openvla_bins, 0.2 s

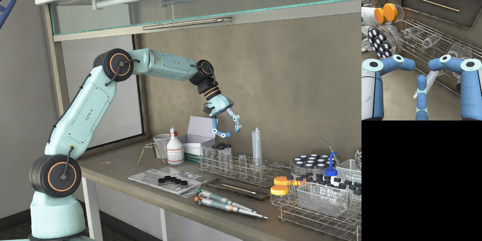R 194 46 1518, 49 87 -9, -32 28 90, 25, tips 0 -20 133, 18 10 133, -18 10 133. Camera 536, -9 -98 -20

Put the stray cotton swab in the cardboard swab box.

121 133 120 140 152 137 45 128 128 128 128 128 128 128 128 128
